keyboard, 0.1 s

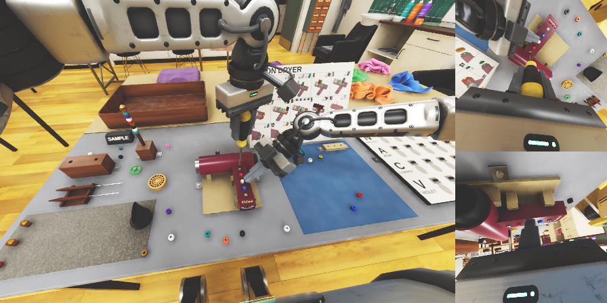R 63 380 248, -65 71 -27, 38 0 -92, 0. L 35 240 289, 0 100 0, -84 0 -54, 29. Base. Head -8 47. Camera 454, 0 73 68, 100 0 0

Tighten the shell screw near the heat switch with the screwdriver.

L> s1 q13 x9
